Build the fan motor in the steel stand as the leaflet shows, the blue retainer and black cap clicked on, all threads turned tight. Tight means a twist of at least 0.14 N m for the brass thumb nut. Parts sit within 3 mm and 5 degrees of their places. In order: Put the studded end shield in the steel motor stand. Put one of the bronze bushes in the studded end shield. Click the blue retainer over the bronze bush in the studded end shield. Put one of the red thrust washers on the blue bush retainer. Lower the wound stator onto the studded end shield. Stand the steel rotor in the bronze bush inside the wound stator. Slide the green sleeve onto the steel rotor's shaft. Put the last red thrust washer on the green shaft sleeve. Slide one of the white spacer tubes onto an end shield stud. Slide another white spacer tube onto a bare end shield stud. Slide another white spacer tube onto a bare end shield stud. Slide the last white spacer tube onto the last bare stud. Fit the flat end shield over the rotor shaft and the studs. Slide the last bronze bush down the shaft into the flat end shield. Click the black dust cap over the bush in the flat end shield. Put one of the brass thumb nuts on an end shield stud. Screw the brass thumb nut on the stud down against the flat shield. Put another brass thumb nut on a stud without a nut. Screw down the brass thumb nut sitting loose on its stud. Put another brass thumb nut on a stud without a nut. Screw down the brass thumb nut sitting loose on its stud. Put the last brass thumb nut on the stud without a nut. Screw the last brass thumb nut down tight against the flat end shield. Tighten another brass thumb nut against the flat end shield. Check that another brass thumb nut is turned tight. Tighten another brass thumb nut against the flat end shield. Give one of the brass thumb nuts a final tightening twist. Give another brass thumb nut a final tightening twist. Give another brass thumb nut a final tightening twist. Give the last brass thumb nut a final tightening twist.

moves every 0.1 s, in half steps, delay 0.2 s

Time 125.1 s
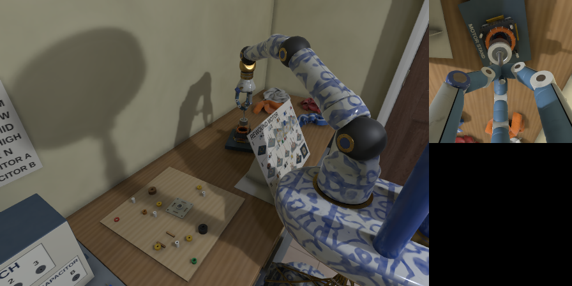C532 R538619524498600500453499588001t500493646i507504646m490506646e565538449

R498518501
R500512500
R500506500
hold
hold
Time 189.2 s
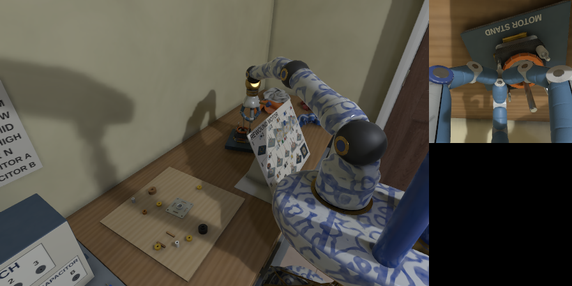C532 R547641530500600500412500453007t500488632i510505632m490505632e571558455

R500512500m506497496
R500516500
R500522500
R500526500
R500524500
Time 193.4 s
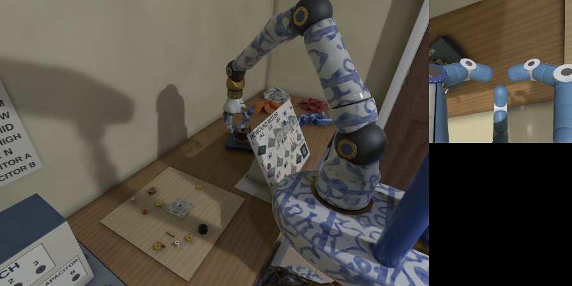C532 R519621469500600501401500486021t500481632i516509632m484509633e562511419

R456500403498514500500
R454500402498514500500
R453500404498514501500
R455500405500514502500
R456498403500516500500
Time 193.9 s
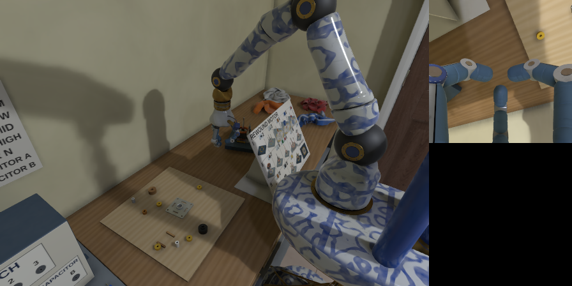C532 R506621442500600500400500501021t500481632i516509632m484509633e557506406

R454498402498516500500
R453500404498514501500
R455500405498514501500
R455500405498516500500
R455500405500516500500
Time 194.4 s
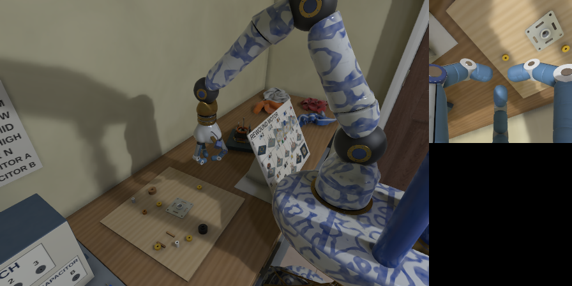C532 R495621417500600500401500514021t500481632i516509632m484509633e552504394

R454500402500514502500
R455502405500514502500
R455508405498516500500
R457522407498514501500
R459538414500514502500e457530457
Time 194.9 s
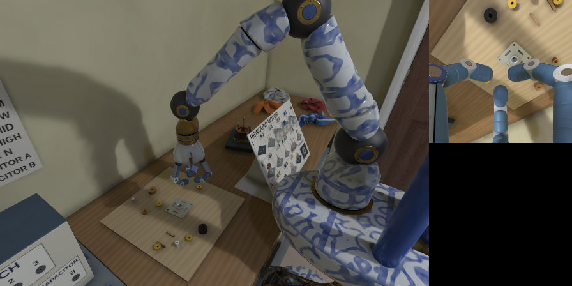C532 R481621387500600501405500531021t500481632i516509632m484509633e545506384

R466560428500516502500e449540457
R474580444500514502500
R484594465500514502500
R492598482500514502500
R498590493498512501500
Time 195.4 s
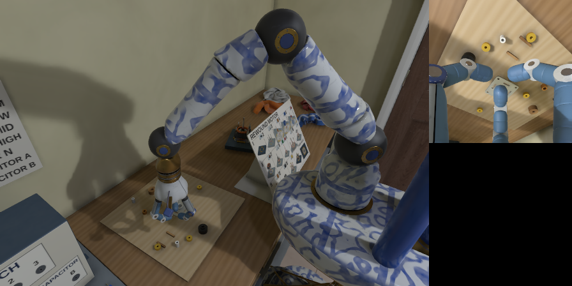C532 R471637367501600501410500544021t500481632i516509632m484509633e531516372

R500578500498510501500
R501560504500506502500
R500542502
R500520500
hold
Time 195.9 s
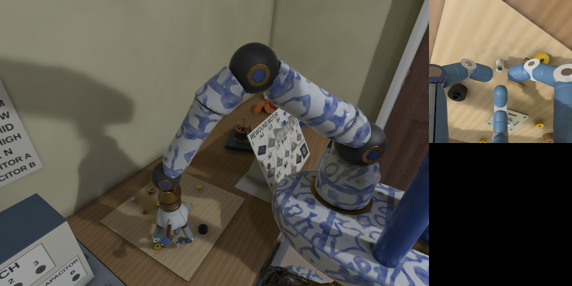C532 R471658365501600500415501552021t500481632i516509632m484509633e520530370

R501500502
hold
hold
hold
R502510500
R504522501
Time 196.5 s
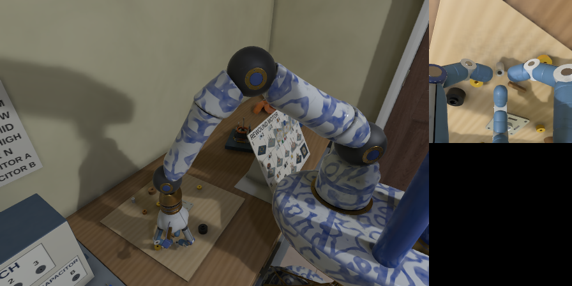C532 R471661366500600500415500552021t500481632i516509632m484509633e519532370

R502524500
R502518500
R500512500
R500506500
hold
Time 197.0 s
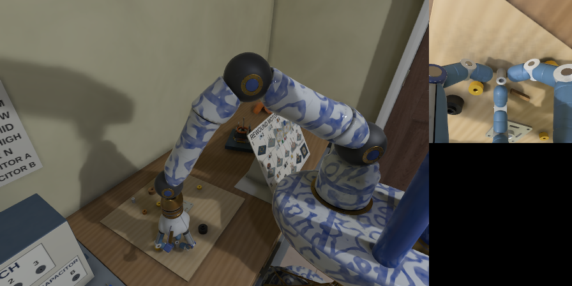C532 R471665366500600500415500552021t500481632i516509632m484509633e517535369

hold
hold
Rt500505500i496498500m504497500
hold
Rt500505500i496498500m504497500
Rt500504500i496498500m505498500
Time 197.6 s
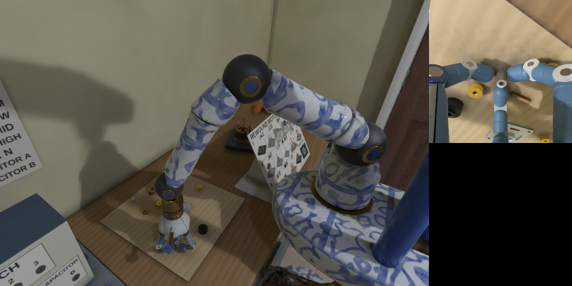C532 R471666366500600500415500552017t500484632i514508632m486508633e517536369

Rt500504500i496498500m505498500
Rt500504500i498499500m502499500
Rt500500499i498499498m502499498
R500500502500502500500t500502497i495497495m505497495
Rt500504496i492496494m508496493
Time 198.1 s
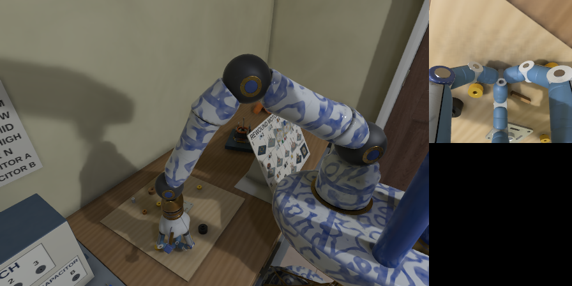C532 R471666366500600500415500552008t500489633i511506633m489506634e517535369

R500500500t500504497i493496495m507496495
hold
Ri494497496
Rm506497496
hold
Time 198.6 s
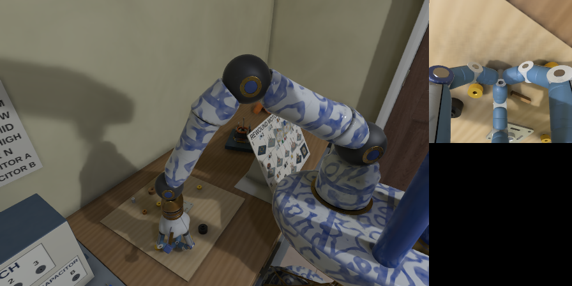C532 R471666366500600500415500553007t500489631i510506632m490505632e517536369

hold
R500478500
R500456500
R502442500
R500436500
R500444500
R500456500
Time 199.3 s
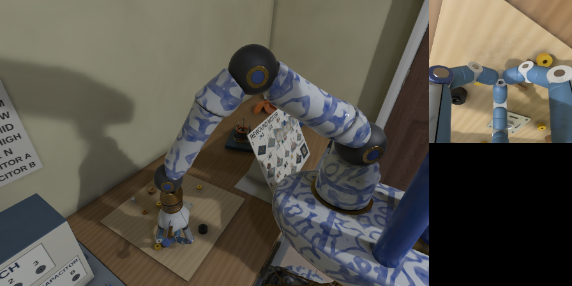C532 R471660366500600500415500553007t500489631i510506632m490505632e520530370

R500476500
hold
hold
B500499500
B500491500
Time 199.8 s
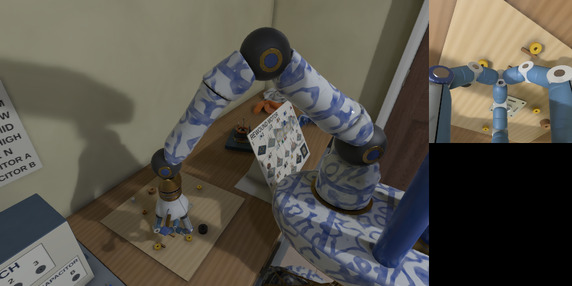C532 R471648366500600500415500553007t500489631i510506632m490505632e525524370

B500477500
B500466501
B500464501
B501472500
B501485500
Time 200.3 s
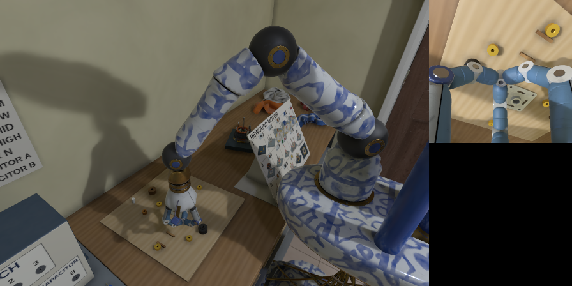C532 R478648375500600500415500553007t500489631i510506632m490505632e530524377

hold
hold
hold
hold
hold
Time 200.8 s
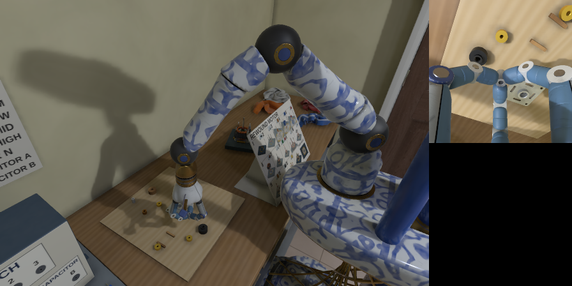C532 R481648379500600500415500553007t500489631i510506632m490505632e534524383

hold
hold
R500478500500502500500
R501452502500506500500
R508432516500514500500
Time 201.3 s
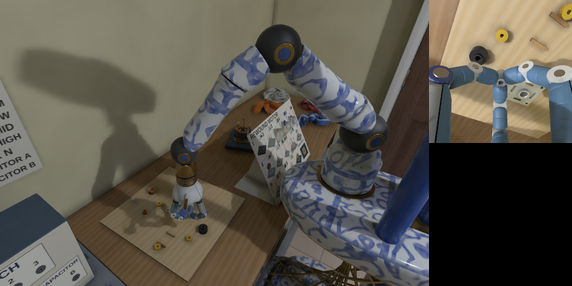C532 R481648379500600500415500553007t500489631i510506632m490505632e534524384

R512426536500522500500
R520440562500526498500
R529462583500526498500
R533480594500526500500
R534494599500526500500
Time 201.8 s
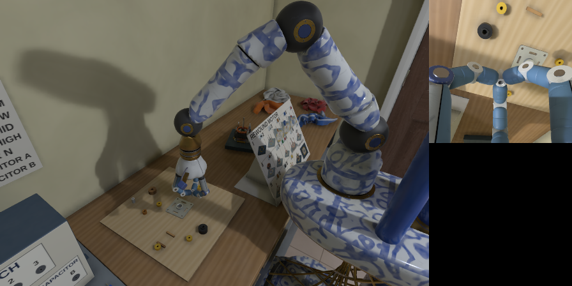C532 R484631390500600500426500567007t500489631i510506632m490505632e544514387

R535500603500528498500
R535500603500528498500
R535500601500526498500
R533500601500526500500
R533500601500526500500
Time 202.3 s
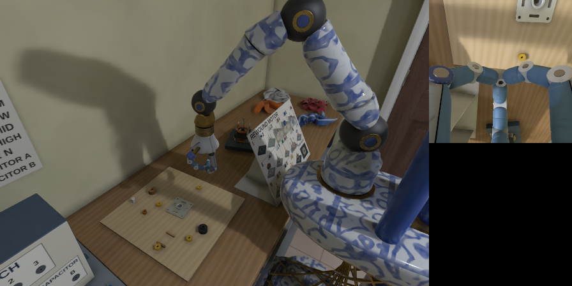C532 R493630415500600500444500583007t500489631i510506632m490505632e549510397

R535500601502528500500i494496496m506498497
R536500599502528500500
R534500599500526498500
R534500599500526498500
R534500599502526500500
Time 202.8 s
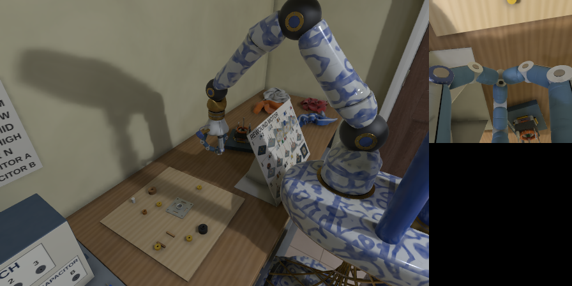C532 R502630443500600500467500595007t500489631i510506632m490505632e551511409

R534498599502526500500
R536498599500526500500
R534500599500526500500
R533500601502528500500
R534500599502526500500
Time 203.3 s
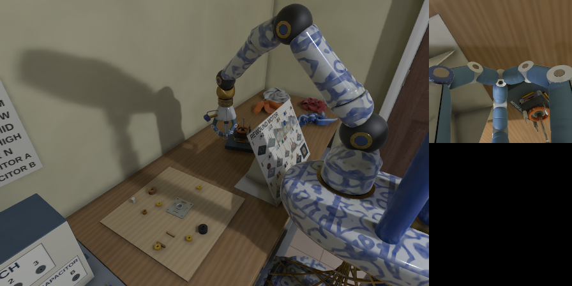C532 R512629474500600499495501600007t500489631i511505632m490505632e552516422

R536500599502526500500
R536500599502528500500
R534500599502526500500
R534500599502526500500
R535500601502528500500
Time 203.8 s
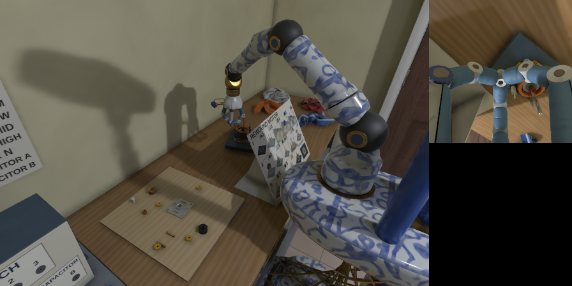C532 R521629499500600499519501598007t500489631i511505632m490505632e553526437

R533502601502526500500
R532504596502526500500
R526518578502524500500
R519534556502518500500
R509538531502512500500
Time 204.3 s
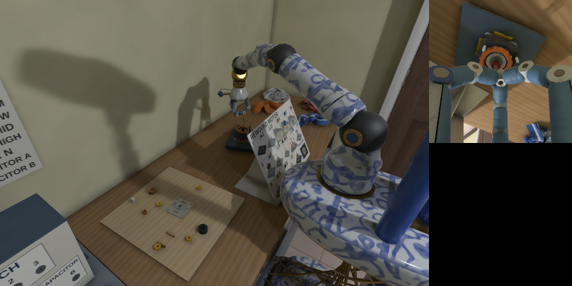C532 R530630527500600499543500590007t500489631i511505632m490505632e557544454

R502536511502506500500
R500522502
hold
hold
hold
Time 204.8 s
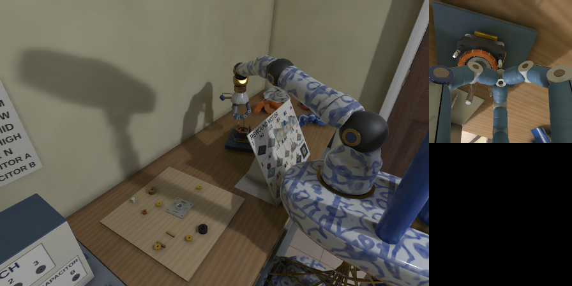C532 R533639535501600500552500585007t500489631i511505632m490505632e559557460

R500504498
R500508498
R500510498
R500510500
R500510500
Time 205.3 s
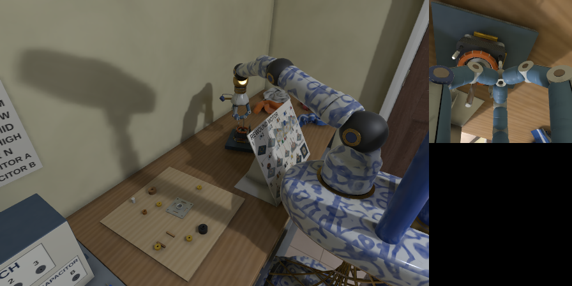C532 R533640535500600500552500585007t500489631i511505632m490505632e559557460

R500510500
R500510500
R500510500
R500514500
R500518500m506497496
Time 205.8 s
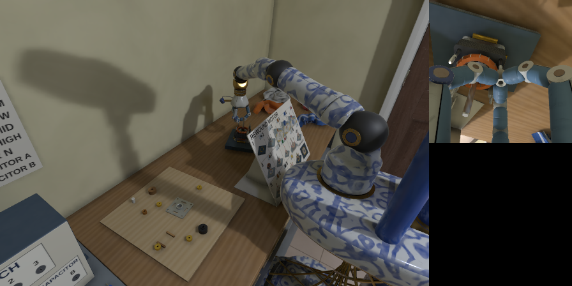C532 R533642535500600500552500585007t500489631i511505632m490505632e559559460

R500522500
R500524500
R500520500
R500516500
R500510500
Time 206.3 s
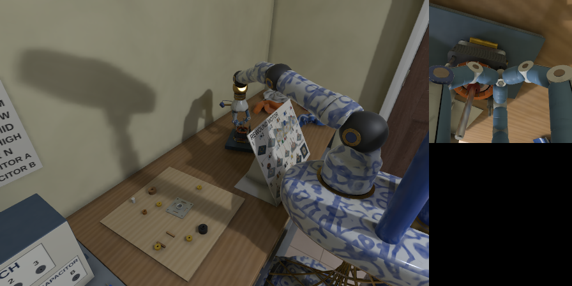C532 R533648535500600500552500585007t500489631i511505632m490505632e559562461

hold
hold
R500500500
hold
hold
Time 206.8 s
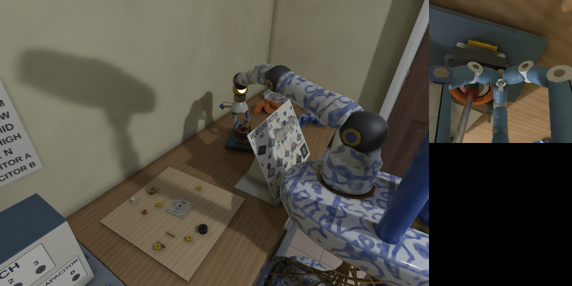C532 R533650535500600500552500585007t500489631i511505632m490505632e559563461

Rt500502499i495498497m505497497
Rt500501500i498499499m502499499
Rt500499500i501500500m500501500
Rt500499500i501501500m499501500
Rt500498500i502501500m498501500
Rt500498499
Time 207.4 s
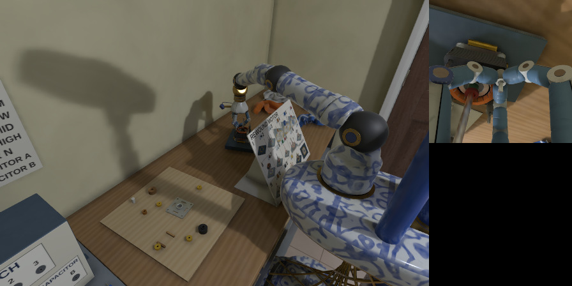C532 R533650535500600500552500585008t500488632i511506632m490505632e559563461

Rt500497499i502501499m498501499
Rt500498500i502501500m497502500
hold
Rt500499501i501501501
Rt500499501
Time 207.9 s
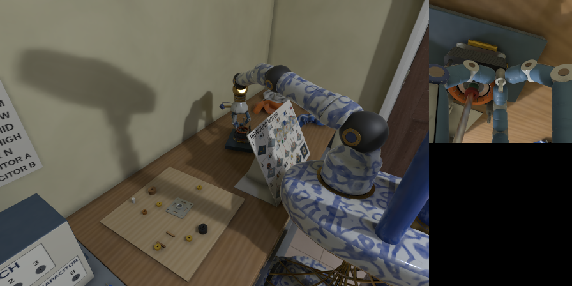C532 R533650535500600500552500585014t500484631i514507632m487507632e559563461

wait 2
R500484500
R500464500
R500446498
R500438498
R500436500
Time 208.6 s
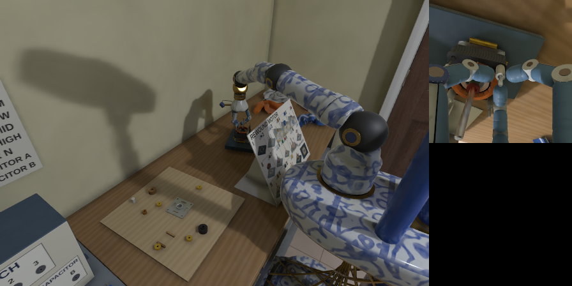C532 R533648535500600500552500585017t500483632i515508632m485508632e559561461

R500442500
R502452500
R500464498
R500480500
R500494500
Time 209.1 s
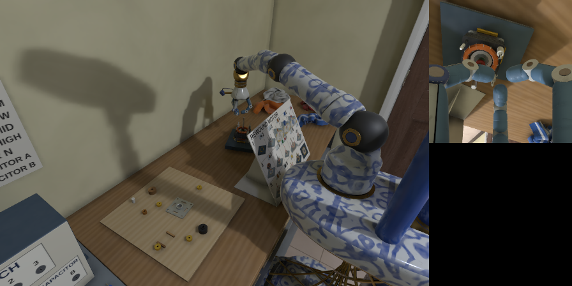C532 R533631535500600500552499585017t500483632i515508632m485508633e560553459

hold
hold
hold
B500505500
B500515500
R499498498500502500500 B500526500
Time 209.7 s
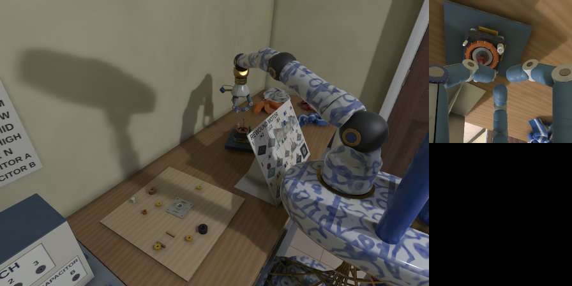C532 R533628535500600500552500585017t500483632i515508632m485508633e560552459

B500535500
B500542500
R499500498 B500548499
B500552499
B500553500
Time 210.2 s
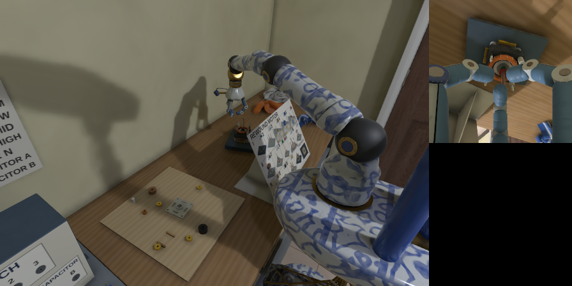C532 R524628522500600500553500585017t500483632i515508632m485508633e551552446

B500551500
B500548500
B500542500
B500535500
B500526500
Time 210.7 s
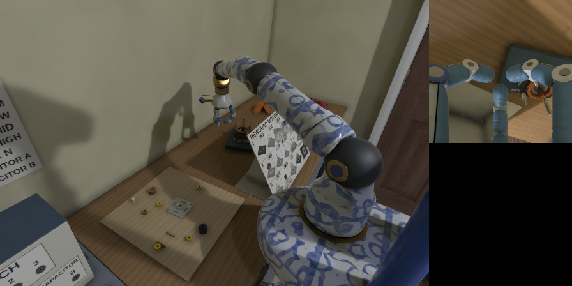C532 R509628501500600500553500585017t500483632i515508632m485508633e534552423

B500515500
hold
hold
R495480495t500498500i502501500m499501500
R485464484
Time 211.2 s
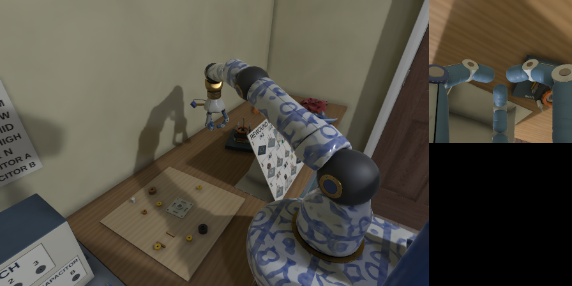C532 R500628489500600500553500585017t500483632i515508632m485508633e528552414

R463480464i501501500m499501500
R442506443
R428518431
R427522427
R427522427
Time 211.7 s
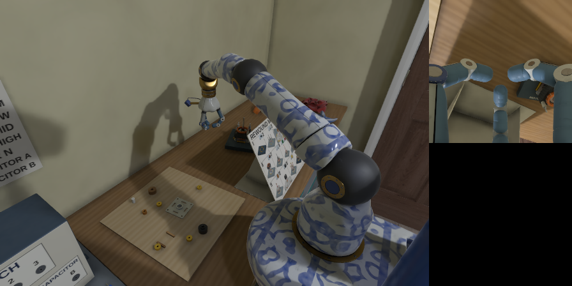C532 R493625482500600500553500585021t500481632i516509632m484509633e523545408

R425524426
R425522428
R427522429
R427524427
R423524426
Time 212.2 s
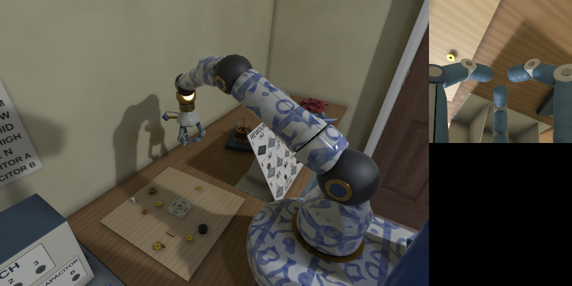C532 R472631461501600500553500585021t500481632i516509632m484509633e512541396

R425522428
R427522429500500502500
R427524427
R425524426
R425524426
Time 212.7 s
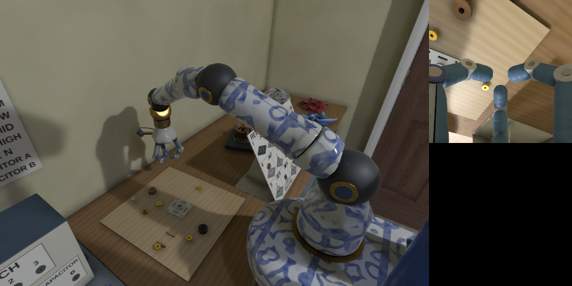C532 R451638441501600500553500585021t500481632i516509632m484509633e502544385

R427524429
R429530429
R435540437
R453554456
R473562475
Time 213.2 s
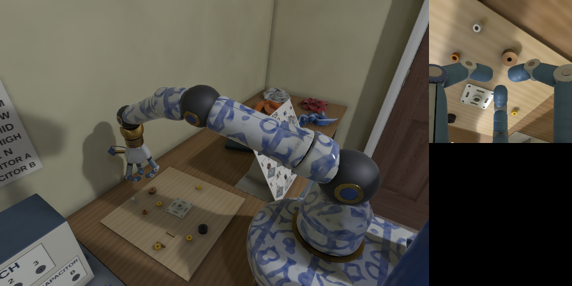C532 R431646420501600500553500585021t500481632i516509632m484509633e492555376

R488554489
R495540497
R498520500
R502506500
hold
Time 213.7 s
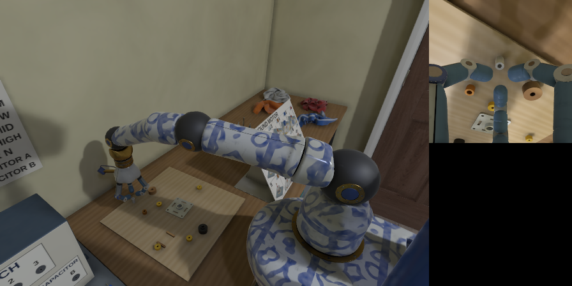C532 R423660413501600500553500585021t500481632i516509632m484509633e489569375

hold
R494512499
R491524496
R494524499
R498516500
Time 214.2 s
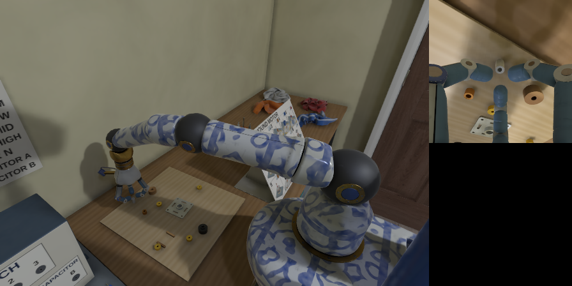C532 R423661413500600500553500585021t500481632i516509632m484509633e489571375

R500510500
R500506500
hold
hold
hold
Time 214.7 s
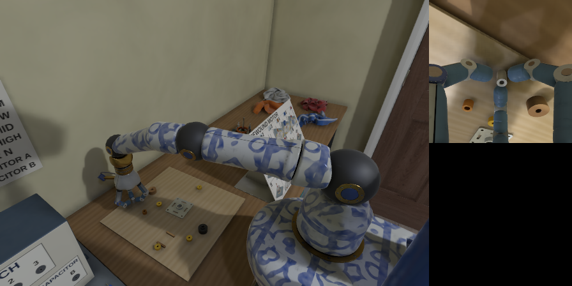C532 R422666413500600500553500585021t500481632i516509632m484509633e489576375

Rt500505500i496498500m504497500
hold
Rt500505500i496498500m504497500
Rt500504500i496497500m505498500
Rt500504500i496497500m505498500
Rt500502500i498499500m501500500
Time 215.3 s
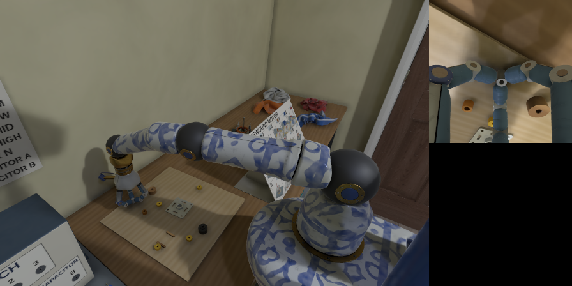C532 R422666413500600500553500585011t500487632i512507633m488506633e489576375

Rt500501498i497499497m503498497
Rt500503497i495497495m505497495
Rt500504496i493496494m508496494
Rm507496495
Rt500504498i494497496
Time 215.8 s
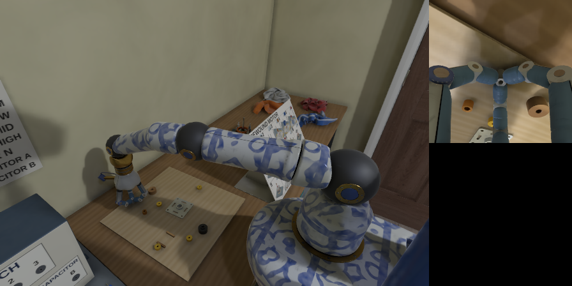C532 R422666413500600500553500585007t500488632i510506632m490505632e489576375

Rm506497496
hold
hold
R500480500
R502458500
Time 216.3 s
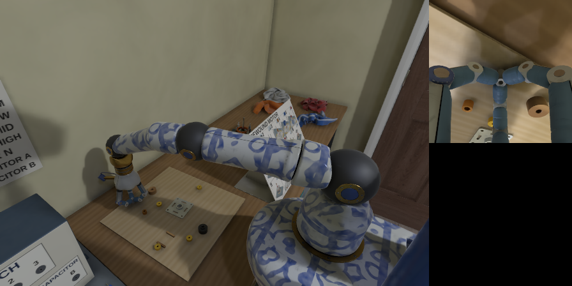C532 R422666413500600500553500585007t500489632i510506632m490505632e489576375

R502442500
R500434500
R500442500
R500456500
R500476498
